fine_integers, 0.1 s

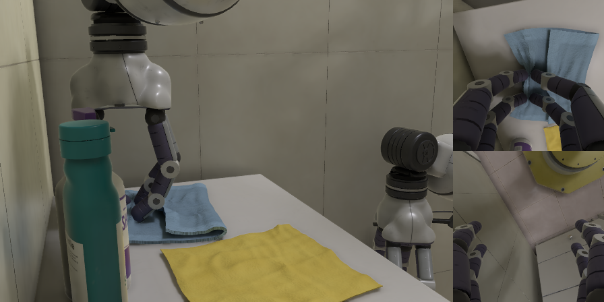R 397 -259 515, 0 0 -100, 0 100 0, 202, tips 29 -117 235, 29 116 235, -29 116 235, -29 -116 235. L 890 57 823, 0 0 -100, -96 -30 0, 5, tips 29 17 232, 29 -14 231, -29 -15 231, -29 15 231. Camera 625 716 1063, 16 -96 -22, -99 -16 -2
39676,-25910,51461,2,31413,-2,20170,2948,-11659,23465,2948,11635,23473,-2948,11635,23473,-2948,-11634,23473,89020,5677,82289,25274,-18632,31,450,2941,1659,23195,2948,-1352,23145,-2948,-1455,23147,-2948,1486,23144

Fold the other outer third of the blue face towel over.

39695,-25904,51456,1,31417,-1,20170,2948,-11659,23465,2948,11634,23473,-2948,11634,23473,-2948,-11634,23473,89092,5814,81943,25344,-18646,17,0,2940,1057,23056,2948,-503,22913,-2948,-497,22921,-2948,533,22925
